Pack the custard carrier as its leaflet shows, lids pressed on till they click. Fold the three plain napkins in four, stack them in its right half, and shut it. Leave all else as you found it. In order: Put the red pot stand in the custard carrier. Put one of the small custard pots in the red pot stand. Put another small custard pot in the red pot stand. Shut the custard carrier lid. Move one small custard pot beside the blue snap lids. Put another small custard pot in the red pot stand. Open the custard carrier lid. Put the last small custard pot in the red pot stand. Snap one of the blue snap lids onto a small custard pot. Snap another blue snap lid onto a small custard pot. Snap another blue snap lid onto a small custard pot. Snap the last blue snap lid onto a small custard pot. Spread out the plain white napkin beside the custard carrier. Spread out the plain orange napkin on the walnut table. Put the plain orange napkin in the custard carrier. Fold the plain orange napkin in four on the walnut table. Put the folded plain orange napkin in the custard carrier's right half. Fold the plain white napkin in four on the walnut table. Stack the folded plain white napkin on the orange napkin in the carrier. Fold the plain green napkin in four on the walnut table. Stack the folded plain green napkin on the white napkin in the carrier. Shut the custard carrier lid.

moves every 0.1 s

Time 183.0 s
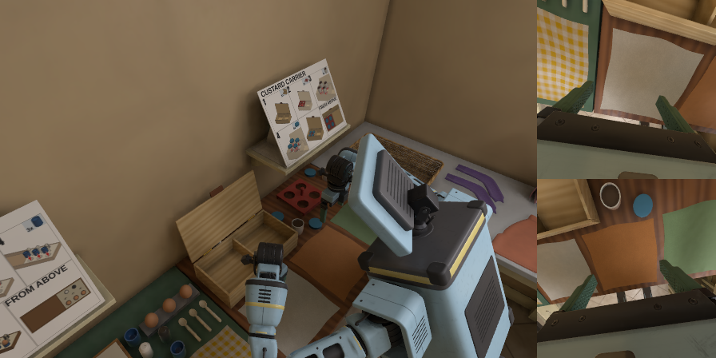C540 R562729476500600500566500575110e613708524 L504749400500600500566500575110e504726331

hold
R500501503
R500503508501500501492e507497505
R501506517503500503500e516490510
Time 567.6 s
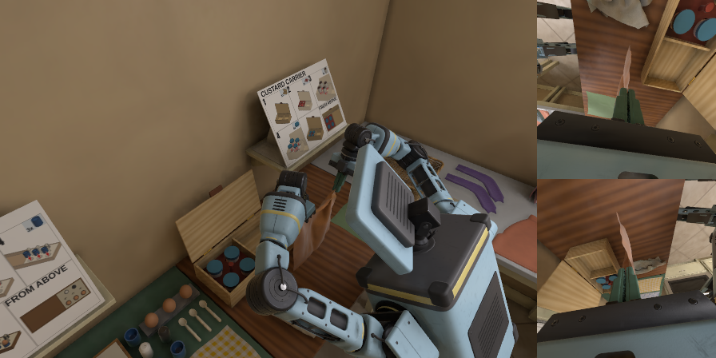C540 R564707484473591469575500434002e642696524 L528708443516597518425500566002e505673359

hold
hold
hold
hold
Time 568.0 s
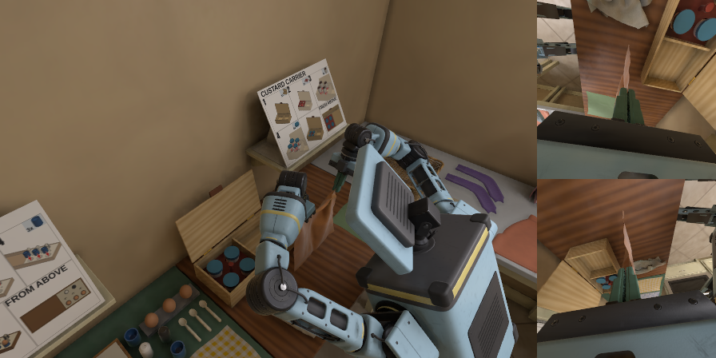C540 R564707484473591469575500434002e642696524 L528708443516597518425500566002e505673359

hold
R500500500500499500500
hold
hold
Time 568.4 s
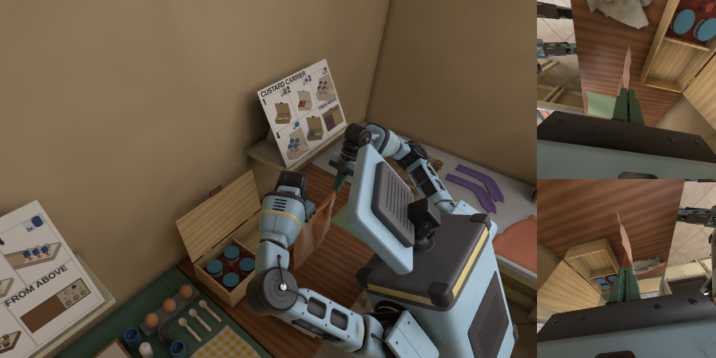C540 R564707484473591469575500434002e642696524 L528708443516597518425500566002e505673359

hold
hold
hold
hold
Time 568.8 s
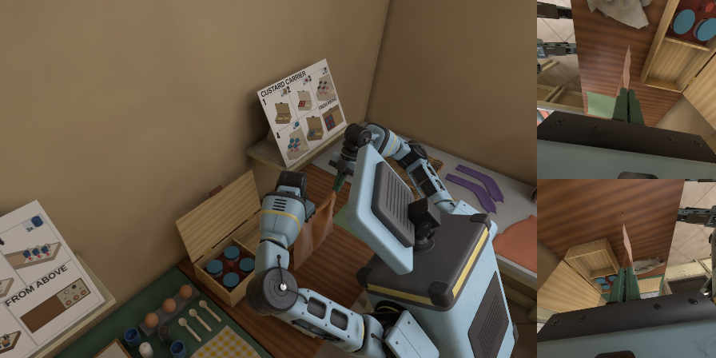C540 R564707484473591469575500434002e642696524 L528708443516597518425500566002e505673359

hold
hold
R501500501 L499500499
R501501501 L499501499
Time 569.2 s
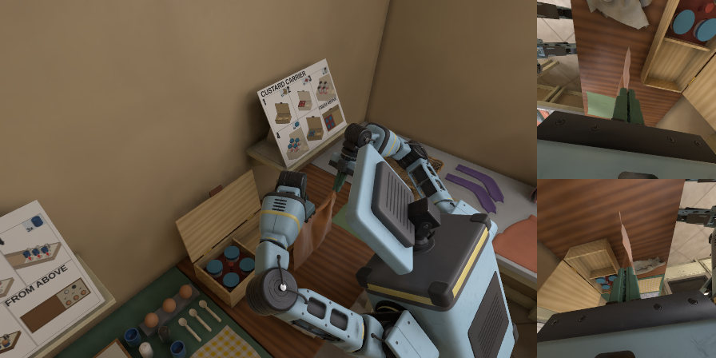C540 R564707484473591469575500434002e642696524 L528708443516597518425500566002e505673359

R501501501 L499501498501500499500
R502502502 L498502498
R502502502 L498502498501500499500
R502501503 L498502498
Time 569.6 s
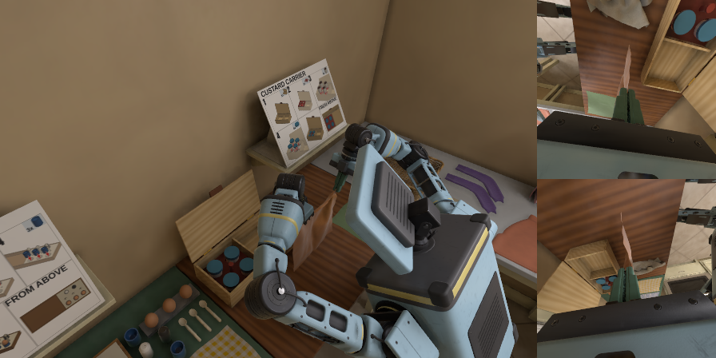C540 R565708485473591469575500434002e643697524 L527709442517597520425500566002e504674358

R502501502 L498501498501501499500
R502502502 L498501498
R502502502 L498501498
L499501498
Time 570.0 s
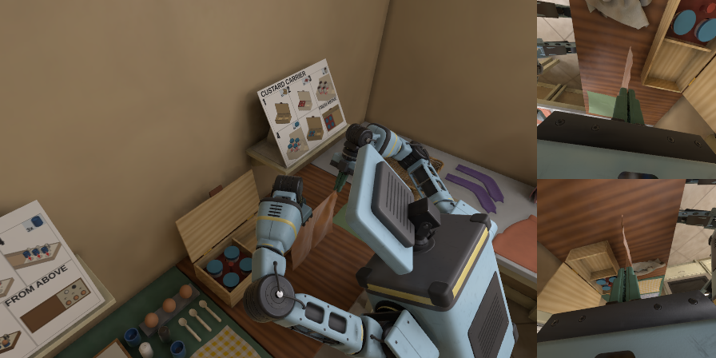C540 R565709486473591469575500434002e644697525 L526709441518596520425500566002e503675356

hold
hold
hold
hold
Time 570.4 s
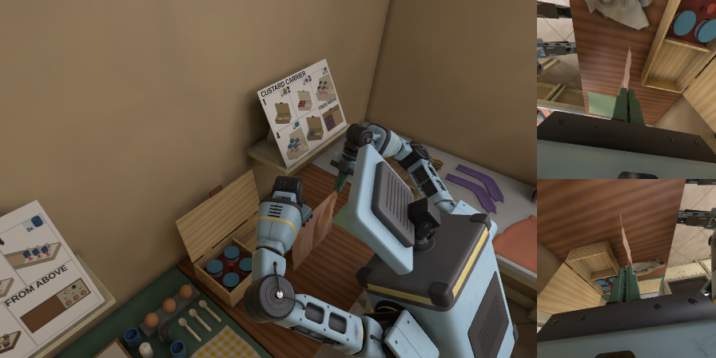C540 R566709486473591469575500434002e644697525 L526709441518596520425500566002e503675356

hold
hold
hold
hold
B496500500
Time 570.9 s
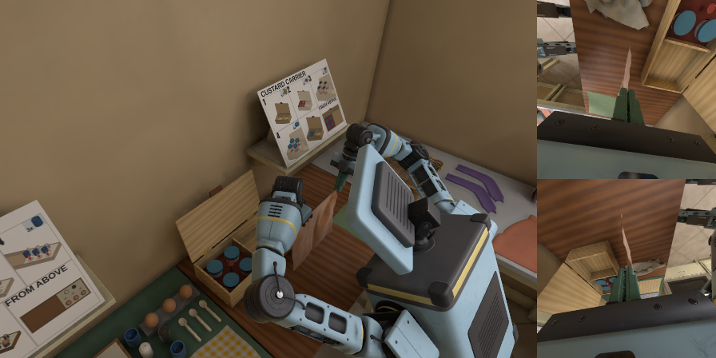C540 R566709486473591469575500434002e644697525 L526709441518596520425500566002e503675356

B483500500
L501500499501500500500 B468500500
R505498497501500500500 B457500500
R504498497 B454500500
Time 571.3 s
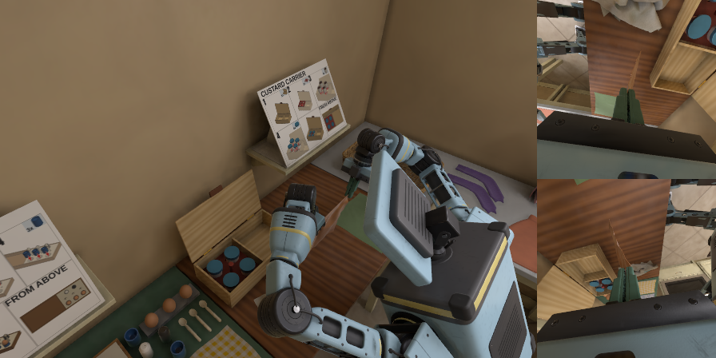C540 R574709478473591469575500434002e653697517 L535710433518596521425500566002e512675348

B460500499
R498501502 B474500499
hold
L496502503499500499500
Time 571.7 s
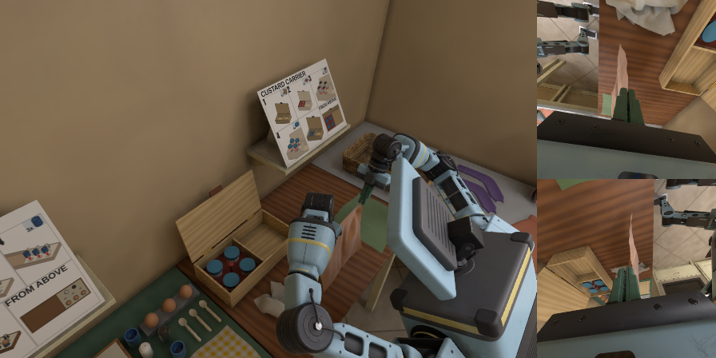C540 R585708469473591470575501434002e663697508 L545709425518596521425499566002e522675340

hold
hold
hold
hold
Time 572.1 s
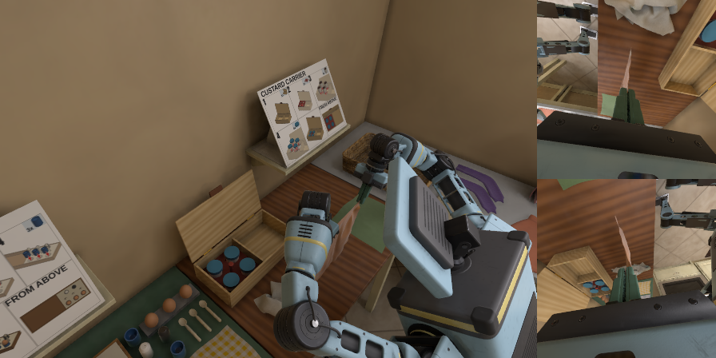C540 R584709470473591470575500434002e662697509 L545709425518596521425500566002e521675341

hold
hold
hold
hold
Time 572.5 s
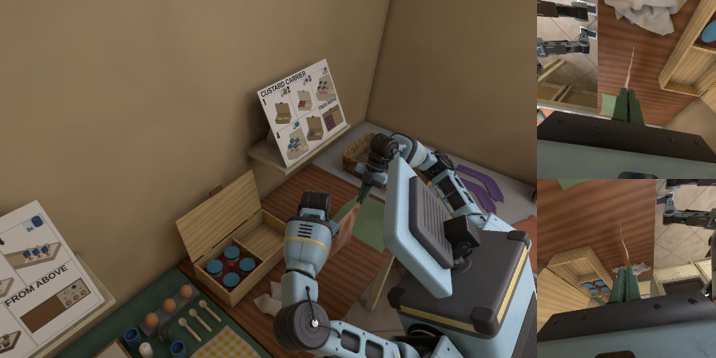C540 R584709470473591470575500434002e662697509 L544709426518596521425500566002e521675340

hold
hold
L500500500
hold
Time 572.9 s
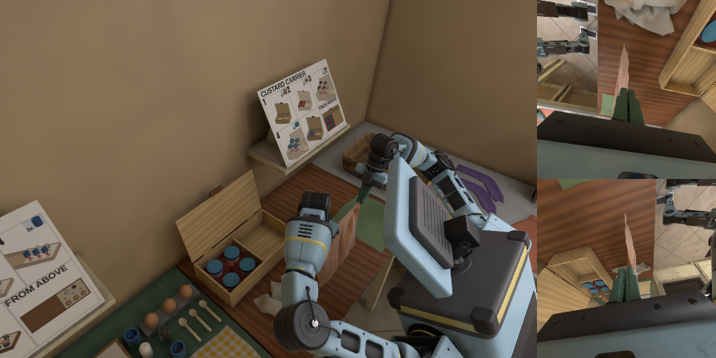C540 R584709470473591470575500434002e662697509 L544709426518596521425500566002e521675340

hold
hold
hold
hold
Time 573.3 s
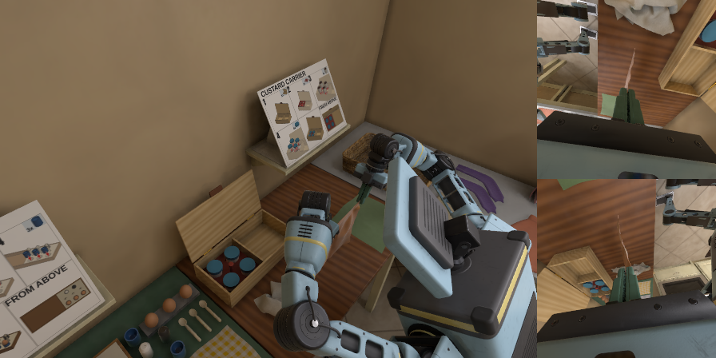C540 R584709470473591470575500434002e662697509 L544709426518596521425500566002e521675340

hold
hold
hold
hold
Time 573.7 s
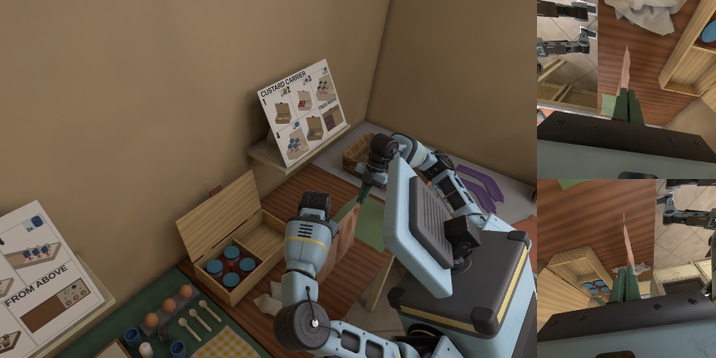C540 R584709470473591470575500434002e662697509 L544709426518596521425500566002e521675340

hold
hold
hold
hold
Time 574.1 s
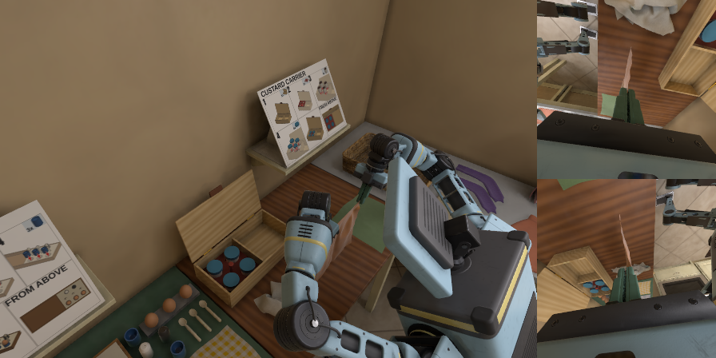C540 R584709470473591470575500434002e662697509 L544709426518596521425500566002e521675340

hold
hold
hold
hold
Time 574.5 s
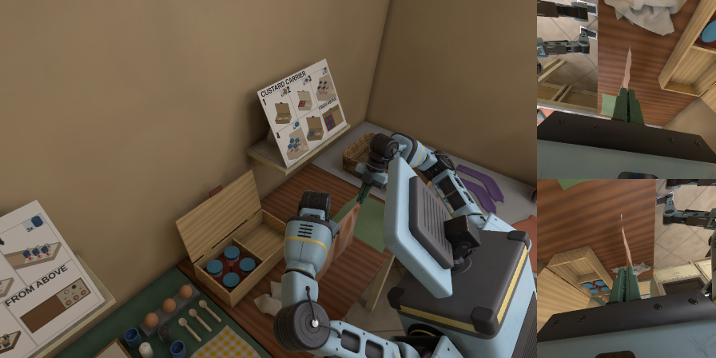C540 R584709470473591470575500434002e662697509 L544709426518596521425500566002e521675340

hold
hold
hold
hold
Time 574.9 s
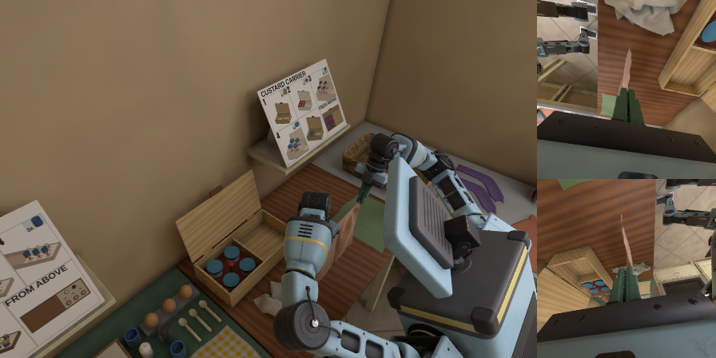C540 R584709470473591470575500434002e662697509 L544709426518596521425500566002e521675340

hold
hold
hold
hold
R500503500 L500503500
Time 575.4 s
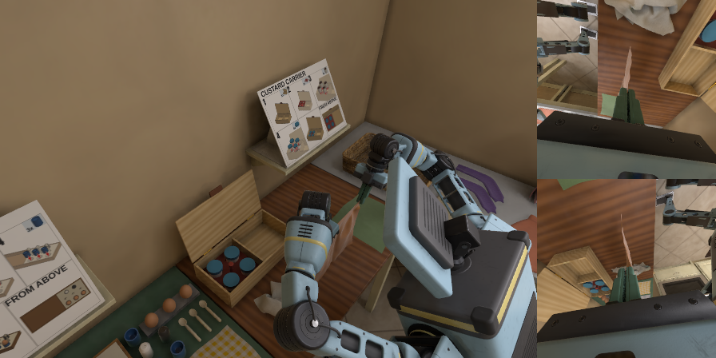C540 R584709470473591470575500434002e662697509 L544709426518596521425500566002e521675340

R500507500 L500507500
R500513500 L500514500
R500518500 L500518500
R498520502 L498520502
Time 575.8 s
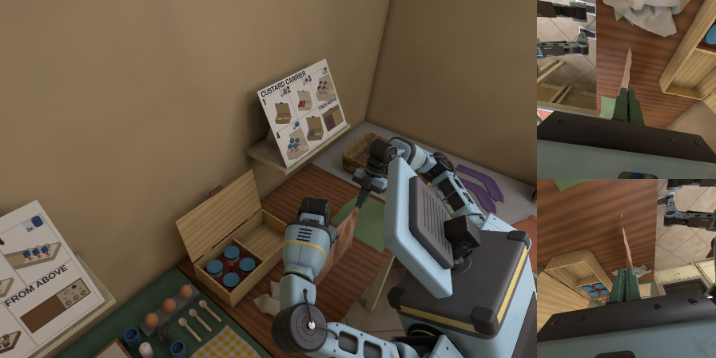C540 R583715470473591470575500434002e663700510 L544716426518596521425500566002e520678340

R495520505 L495521505
R491519508 L491520508
R489518510 L488518510
R488518511 L488517511
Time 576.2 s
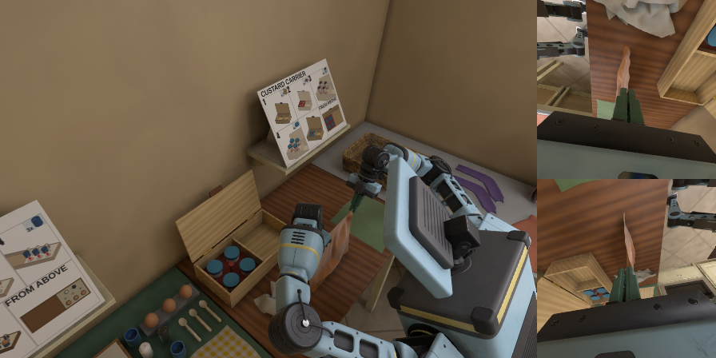C540 R580723473473591470575500434002e663705510 L541724429519596520425500566002e518682342

R488517512 L488517511
R488517512 L487517511e499505507
R487517511 L487517511
R487518511 L487517511
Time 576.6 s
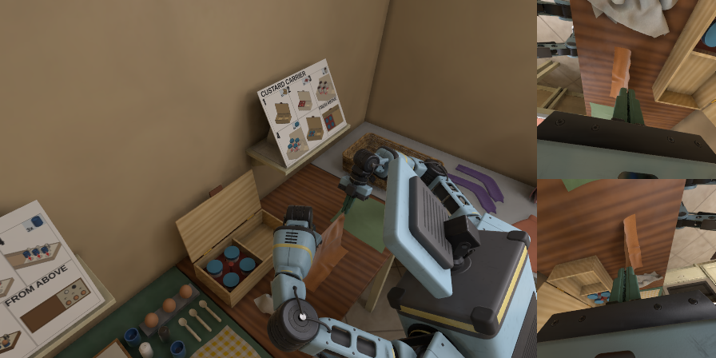C540 R574730478473591469575500434002e660709510 L536731434519596520425500566002e517685346

R488518511 L487518511
R488517511 L487517511
R488517511 L488517511
R488517511e495504499 L488517511
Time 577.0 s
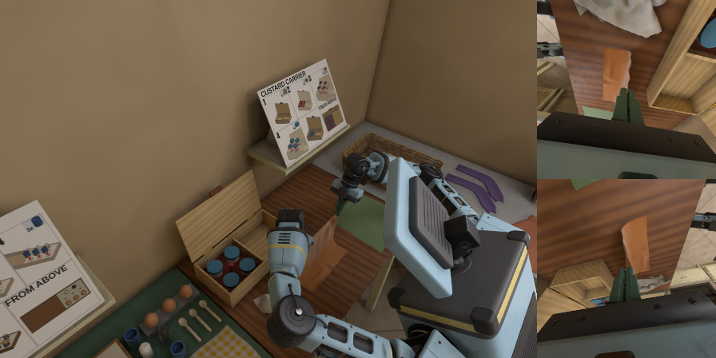C540 R568739484473591469575500434002e657712510 L529740439519596520425500566002e516689350

R488517511 L487517511
R488516512 L487517510
R488517512 L487517511
R488518511 L487518511e501506511
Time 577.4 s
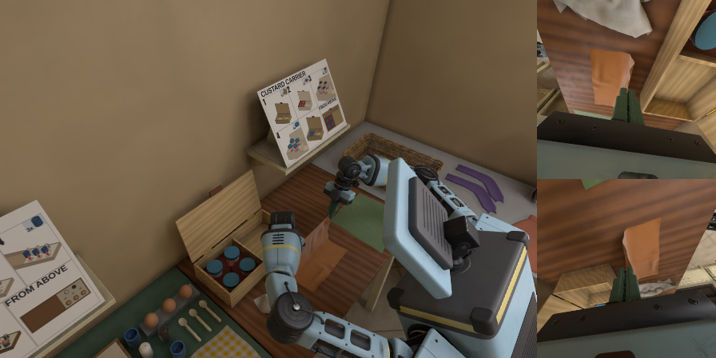C540 R563747489473591469575500434002e653715509 L524748444519596520425500566002e516694355

R487517511 L488517511
R488516511 L488515510
R490515509 L489515509
R493510507 L492511506
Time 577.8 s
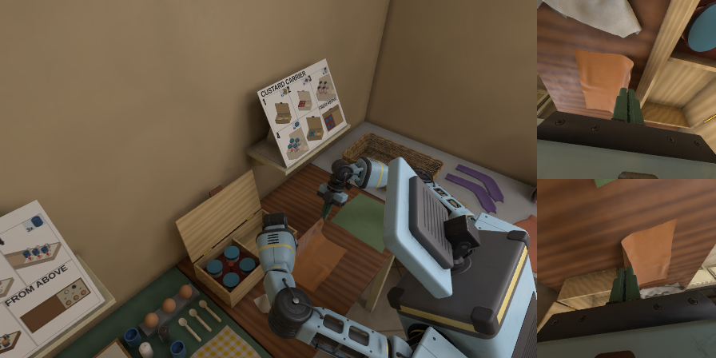C540 R558754493473591469575500434002e649717507 L519754448519596520425500566002e517698360

R496506505 L495506504
R498503502 L498503502
L500501500
hold
hold
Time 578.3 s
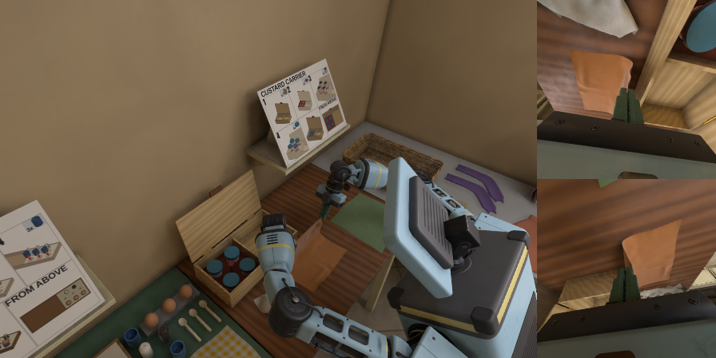C540 R557755494473591470575500434002e648718507 L518756449518596521425500566002e517699361

hold
R502500499 L502500499500500501500
R504500497501500501500 L504501497501500501500
R507501495502500503500 L507501494502500502500
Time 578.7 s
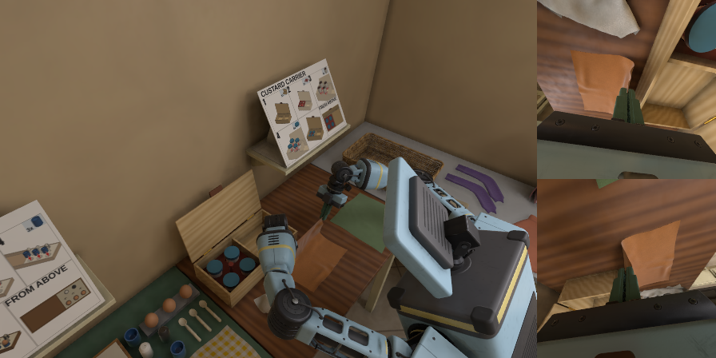C540 R558755493472591471575502434002e649718507 L519756448517596522425498566002e516699360

R509502492502499504500 L509502491503499503500
R511502491503499504500 L511502490504499504500
R513502490504500504500 L513503489504500504500
R513503489504500504500 L513503489504500504500
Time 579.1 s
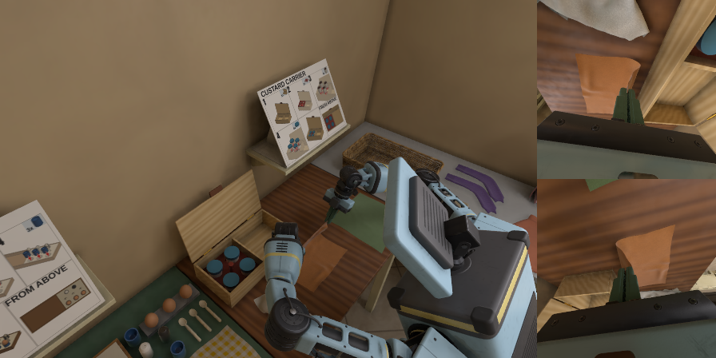C540 R562756489467591475575509434002e657720510 L524757444512596527425491565002e515698353

R513505489504500504500 L513504489504500505500e498494484
R512506490504500505500 L512506489504500505500e499494487
R511507491504499505500 L512508490504500505500
R511509491504499505500 L511510490504500505500
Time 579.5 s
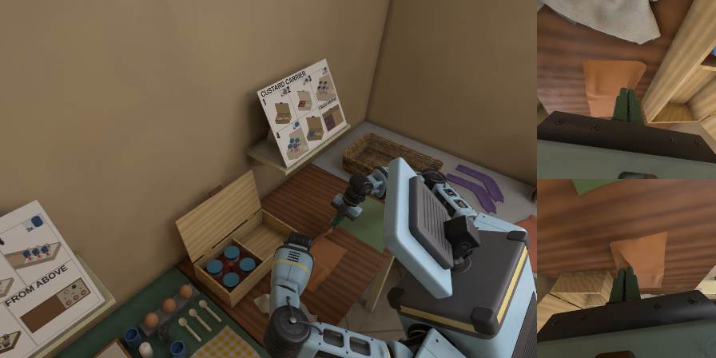C540 R568759484459589481574520436002e665721511 L530760439503594534426480564002e514696346

R510509491505500505500 L511509491505500506500
R510510491505500506500 L511510491505500506500
R510510492505500506500 L510510491504500506500
R509511493504500505500 L509511492504500505500
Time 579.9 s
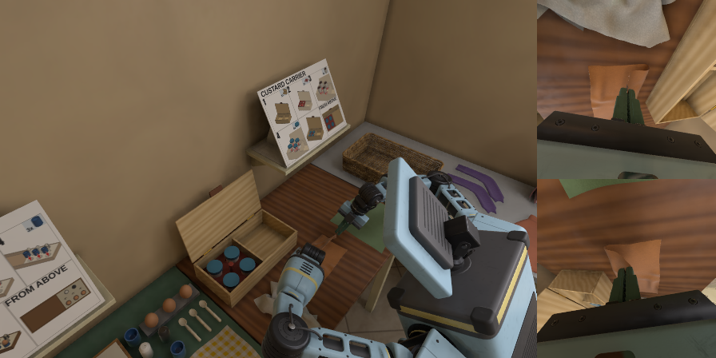C540 R572763481452587487572530437002e672724512 L534764436496592539428470563002e513696342

R508511494504500505500 L509512494504501504500
R506510494504500504500 L509511495504501504500e493531492
R505509495503500504500 L506509495503500504500e492552490
R504509496503500503500 L503509495503499504500e495551491
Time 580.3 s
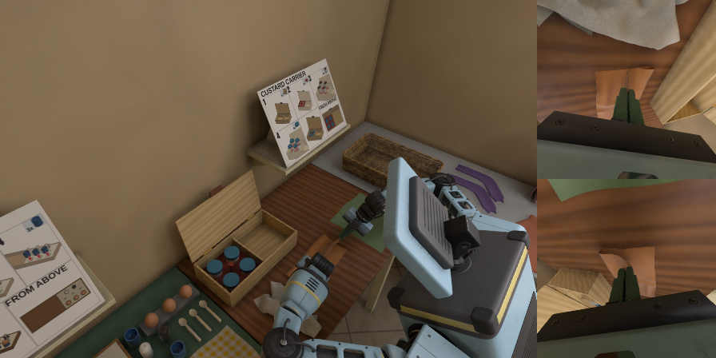C540 R575768478446584492569539439002e677726511 L538769433490589545431461561002e511708339

R504510496503500503500 L504510496503500504500e499545493
R505509496503500504500 L505510496503500504500e501541493
R504507497503500503500 L503508496503499503500e502529494
R503505498502500502500 L502505497502499502500e502517497
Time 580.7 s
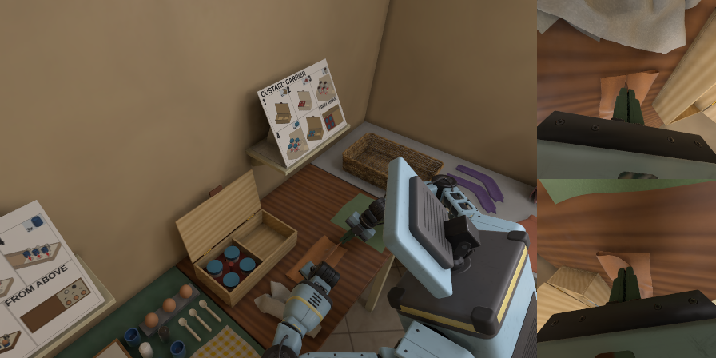C540 R577771477442582496567545441002e679729511 L539772431485586549433455559002e511725336

L501501499501500501500
hold
R500500500
hold
L500501500
R501502499 L501502499
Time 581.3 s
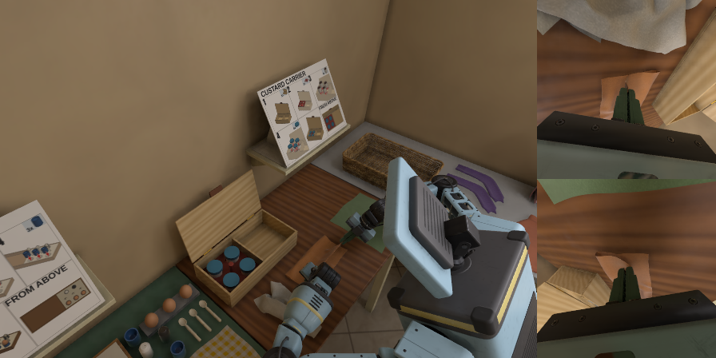C540 R577772477442581496567545441002e680729511 L540773431485586549433455559002e511727336

R502504498 L502504498
R503507497 L503507497
R504508497 L505509496e502512498
R504508496 L505509496e502513497
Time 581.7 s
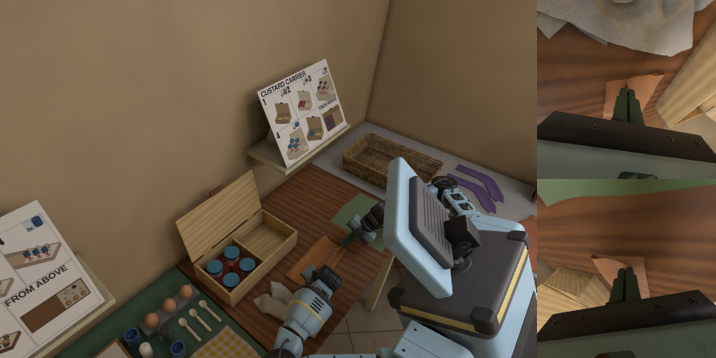C540 R578775476442581496567545441002e681730511 L541776430485586549433455559002e512730335

R504508496 L505508496e502512497
R504507496 L504507496e502511497
R504506497 L504507496e503511498
R503504497 L503506497e502508498
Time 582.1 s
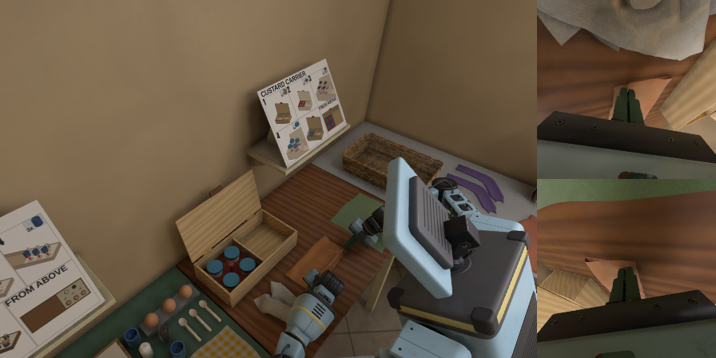C540 R580778474442581497567545441002e682732510 L543779428485586549433455559002e513735334

R502503498 L502503498e502506499
R501502499501500500500 L501501499e501503499
hold
L500501500
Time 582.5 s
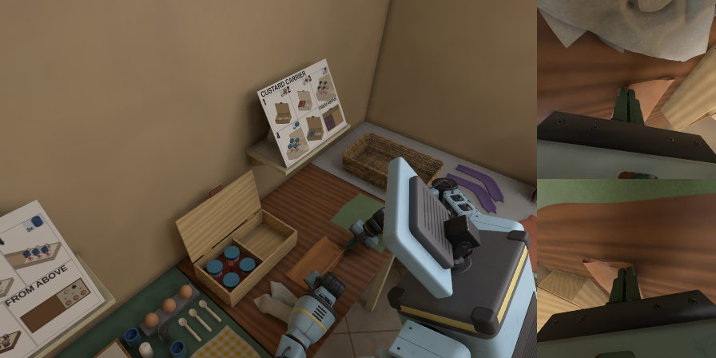C540 R581779473442581497567546441002e682732510 L544780427485586549433455559002e513736333

hold
hold
hold
R500500500500500500514 L500499500500501500514e502506500
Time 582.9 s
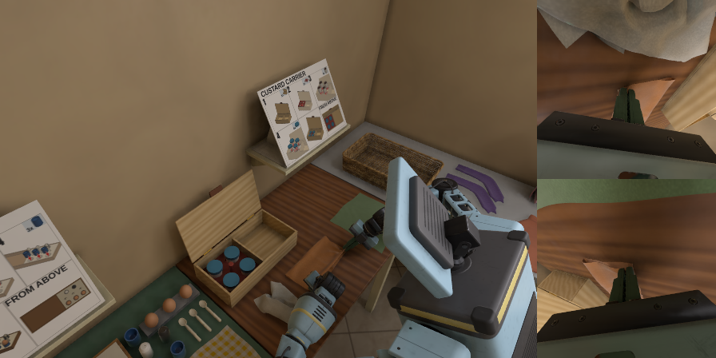C540 R581779473442581497567546441002e682732510 L544780428485586549433455559005e513736333

R501499500500500500506 L500499500500501500506e502508499
R501498500500500500505 L501499499e502507500
R501497500 L501498499500500501505e502506500
R501497500500500500510 L500496499500500500511e503506501
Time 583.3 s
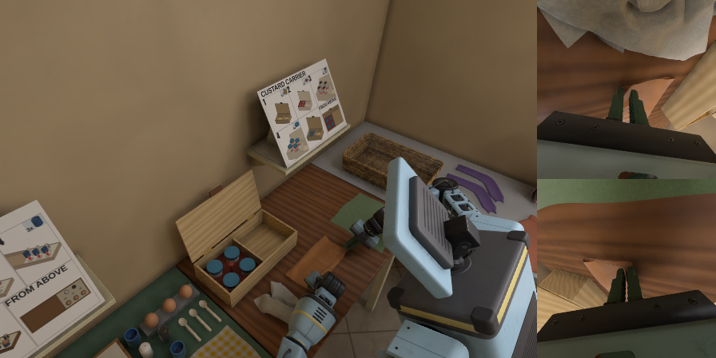C540 R581778473442581497567546441006e682732510 L544779427485586550434454559016e514740333

R502496501 L500495499e502505499
R503495500500500500514 L501495497500500500504e501504499
R504493500 L501493496e501503498
R505492500500500500504 L501492495500500500503e501503497
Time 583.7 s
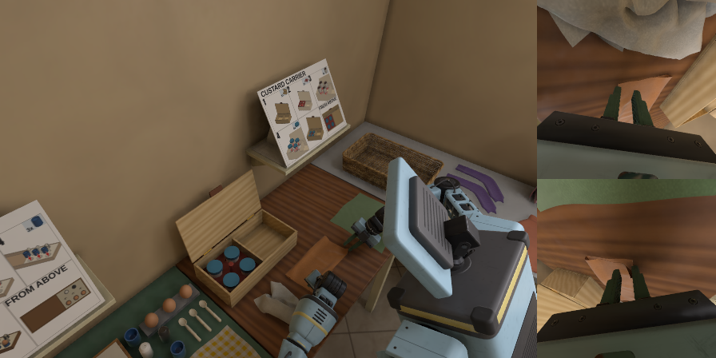C540 R583775473442581497567546441024e683731511 L544776426486586550433455559023e515742332

R504491501499502499500 L501491496499501500500
R502492502498503498500 L501492497498502501500
R499492504498506497500 L501492498497505502500
R497494505497509496503 L501493498496507502504
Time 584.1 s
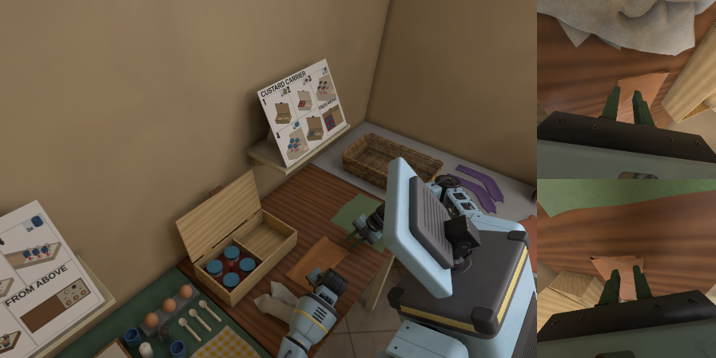C540 R583771475445583499564542435027e683729511 L545773424487587547438456564027e514740333

R495494505496511494500e485493502 L500494499494509502500
R493494506495513493500 L500495500492511502500
R492495507494514493500 L500495500492511502500
R492496506494514493503 L500495500492511502503
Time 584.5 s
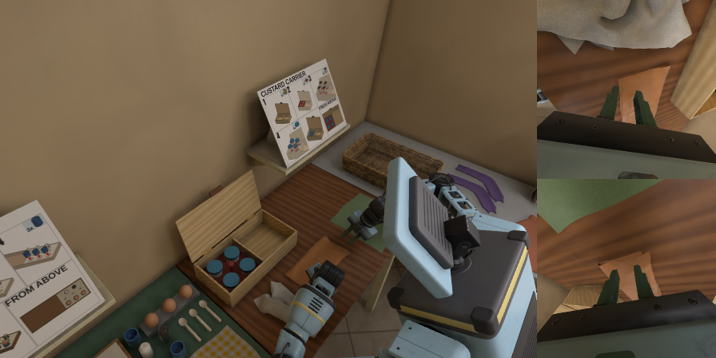C540 R581769477453588502555531422027e676727511 L545770424490591540449461576027e513736336

R492495506495514493500 L500494500492512503500
R492495507495514493500 L500495500492512503500
R492495507495514493500 L500495500493512502500
R492495506494515492503 L500495500492512502500
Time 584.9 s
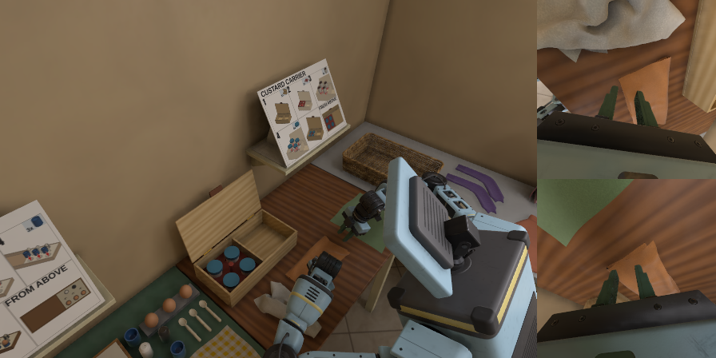C540 R577767480465593503537517409033e667725511 L545768424494595530468470590030e513733341

R492495505494515492500 L499494500492511503500
R492495506495514493500 L499494500493512503504
R492495506495514494500 L500496500493512503500
R491496504496515494503e483493497 L501496501493513503500
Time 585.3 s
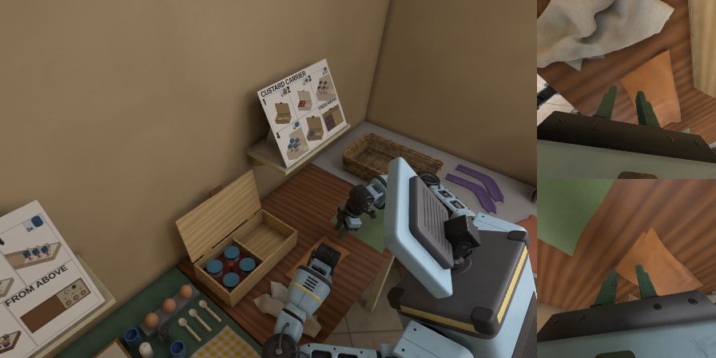C540 R573765482475597502517506402036e659723510 L545766424494598520486480597034e513729346

R490498503497515494500 L502497503494514503500
R490498502497516494500 L503498504496514504500e501492511
R490499501497516495500 L504499504497515504500e501492510
R489500500498516496500 L505499505497516503504
